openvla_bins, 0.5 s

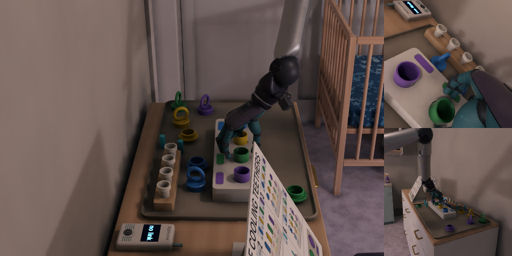R 127 60 1471, 3 87 49, -98 11 -14, 55, tips 15 12 124, 24 82 126, 6 82 126, -10 40 64, -21 39 59. Base. Camera 839, -4 -87 -48

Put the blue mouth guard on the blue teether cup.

85 103 125 126 84 103 150 128 128 128 128 128 128 128 128 128 128 128 129 128 128 128 128 128 128
